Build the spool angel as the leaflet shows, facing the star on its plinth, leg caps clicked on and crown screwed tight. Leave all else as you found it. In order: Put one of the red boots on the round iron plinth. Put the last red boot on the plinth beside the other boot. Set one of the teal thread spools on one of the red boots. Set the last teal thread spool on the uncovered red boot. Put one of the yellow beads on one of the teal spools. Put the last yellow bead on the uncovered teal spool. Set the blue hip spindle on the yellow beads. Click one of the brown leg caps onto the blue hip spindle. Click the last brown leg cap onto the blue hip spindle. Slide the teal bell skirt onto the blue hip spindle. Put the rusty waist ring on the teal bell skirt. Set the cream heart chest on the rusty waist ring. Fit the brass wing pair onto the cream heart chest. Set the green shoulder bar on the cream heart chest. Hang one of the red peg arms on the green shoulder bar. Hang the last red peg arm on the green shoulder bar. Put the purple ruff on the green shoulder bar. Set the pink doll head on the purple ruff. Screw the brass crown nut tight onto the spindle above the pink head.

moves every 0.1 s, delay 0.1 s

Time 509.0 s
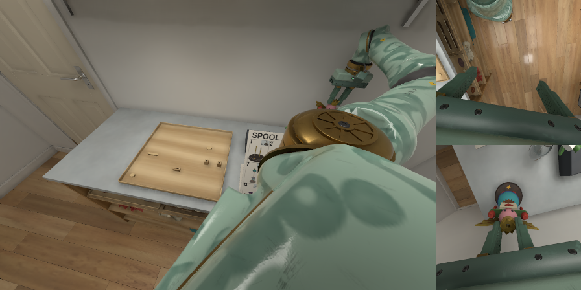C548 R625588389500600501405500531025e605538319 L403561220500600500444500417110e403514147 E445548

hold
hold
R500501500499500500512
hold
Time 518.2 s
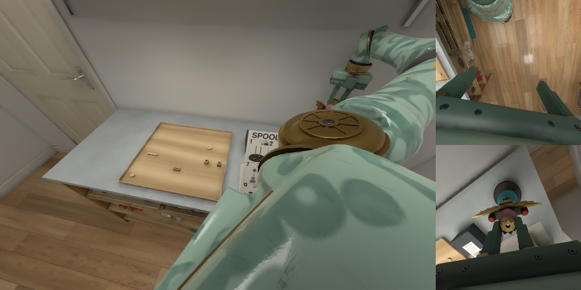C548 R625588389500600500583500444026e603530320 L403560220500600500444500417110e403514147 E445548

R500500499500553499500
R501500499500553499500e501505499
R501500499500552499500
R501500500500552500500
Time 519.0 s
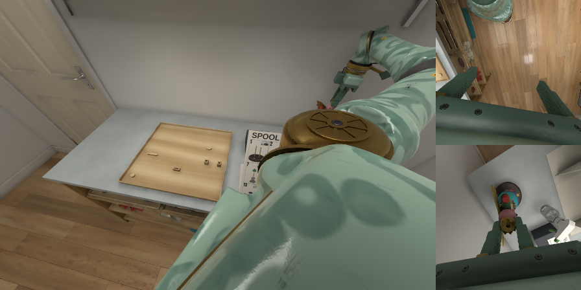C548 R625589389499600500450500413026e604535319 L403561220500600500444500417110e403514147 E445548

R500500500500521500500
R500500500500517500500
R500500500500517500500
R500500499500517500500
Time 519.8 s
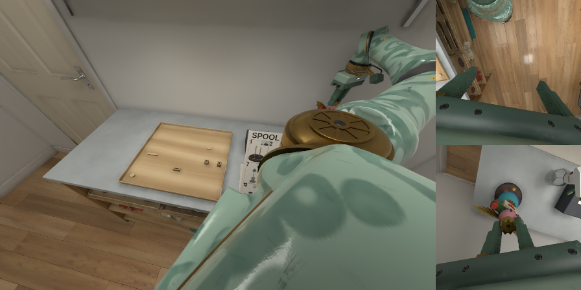C548 R625589389500600500404500471026e605537319 L403561220500600500444500417110e403514147 E445548

R500500500501552499500
R501500500501552499500
R501500500500539499500
R501500500500519500500e499506501
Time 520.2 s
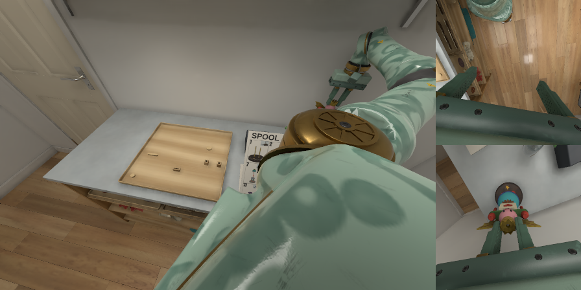C548 R624589389500600500410500543025e605539319 L403561220500600500444500417110e403514147 E445548

R500500500500505500500
hold
hold
R500500500500500500512
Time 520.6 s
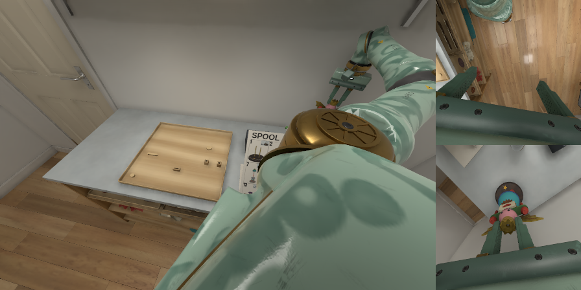C548 R625589389500600500419500558025e605540319 L403561220500600500444500417110e403514147 E445548

hold
hold
hold
R500500499500495500500
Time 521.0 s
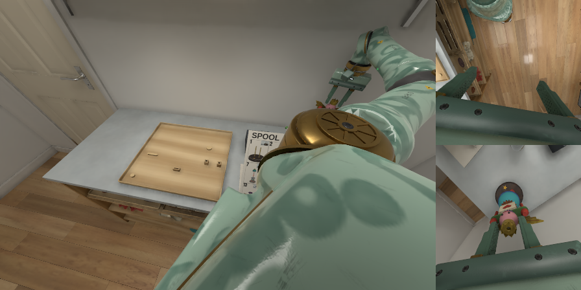C548 R625589389500600500419500558037e604540319 L403561220500600500444500417110e403514147 E445548

R500500499500485500500
R500500500500480500463
R500499500500486500500
hold
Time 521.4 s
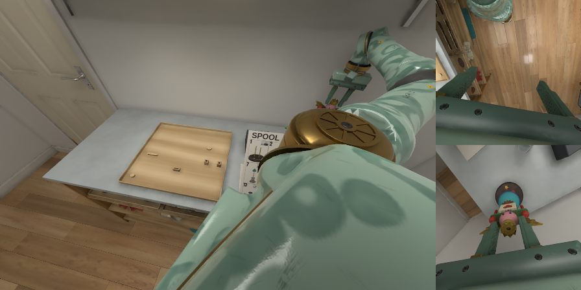C548 R625589389500600500410500544036e605539319 L403561220500600500444500417110e403514147 E445548

hold
R500499499500508500500
R500499499500526500500
R500499500500534500500e499507502
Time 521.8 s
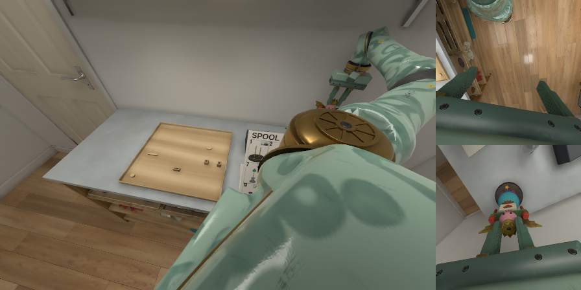C548 R625589389500600500410500543026e605539319 L403561220500600500444500417110e403514147 E445548

R500499500500522500500
hold
R500499499500501500500
hold
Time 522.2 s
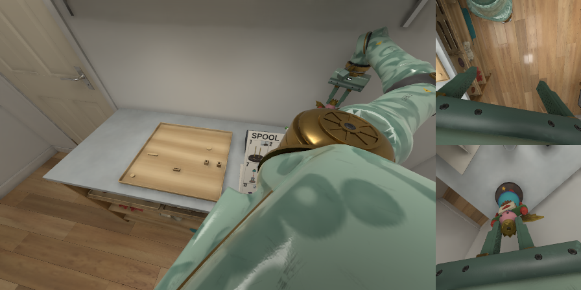C548 R624589389500600500427500569026e604542320 L403561220500600500444500417110e403514147 E445548

hold
hold
hold
hold
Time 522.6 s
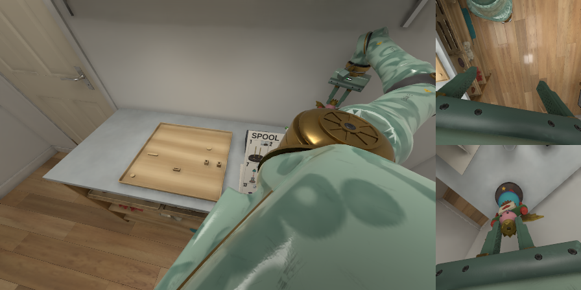C548 R624589389500600500428500569026e604542319 L403561220500600500444500417110e403514147 E445548

hold
R500498499500500499511
hold
hold
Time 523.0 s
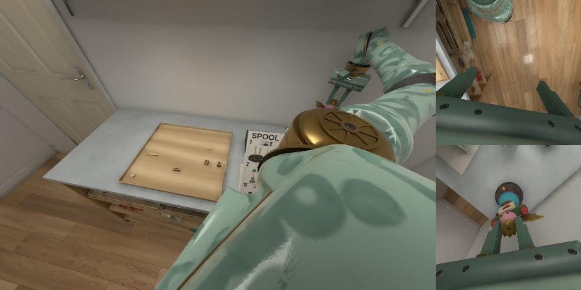C548 R624589389500600500428500569034e605542319 L403561220500600500444500417110e403514147 E445548

hold
R500500500500498500500
R500500500500488500500
R500500500500480501463
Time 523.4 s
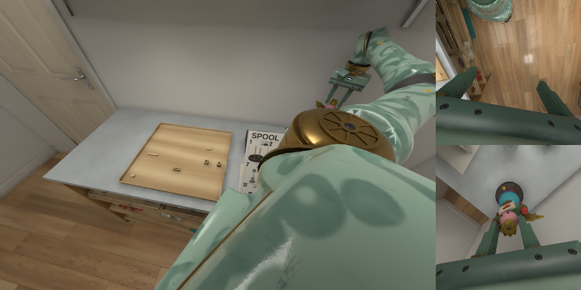C548 R624589389501600500427500568037e605541319 L403561220500600500444500417110e403514147 E445548

R500500499500484501500
R500500500500493500500
hold
hold
